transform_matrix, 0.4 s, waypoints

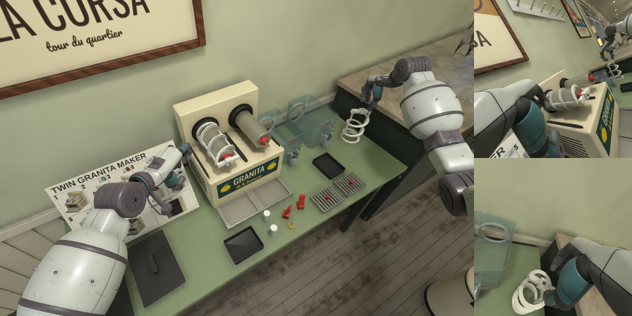R 668 -744 219, 0 0 -100, 87 -50 0, 46, tips 21 25 153, 30 91 155, 5 91 154. L 687 114 277, 29 -42 -86, -60 62 -50, 28, tips 24 -24 133, 25 -92 135, 8 -54 92. Base. Camera 190 196 869, 58 -31 -75, -50 -87 -2
right matrix: 0.501 0.866 0.001 0.668 0.866 -0.501 0.003 -0.744 0.003 -0.001 -1.000 0.219; gripper: 0.046; thumb: 0.021 0.025 0.153; index: 0.030 0.091 0.155; middle: 0.005 0.091 0.154
left matrix: -0.746 -0.602 0.285 0.687 -0.662 0.619 -0.423 0.114 0.078 -0.504 -0.860 0.277; gripper: 0.028; thumb: 0.024 -0.024 0.133; index: 0.025 -0.092 0.135; middle: 0.008 -0.054 0.092
base: 0.000 0.000 0.000

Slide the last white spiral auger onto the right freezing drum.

right matrix: 0.501 0.866 0.000 0.667 0.866 -0.501 0.003 -0.742 0.003 -0.001 -1.000 0.179; index: 0.029 0.091 0.155
left matrix: -0.745 -0.602 0.285 0.688 -0.662 0.619 -0.423 0.114 0.079 -0.504 -0.860 0.277; gripper: 0.029; index: 0.025 -0.092 0.134
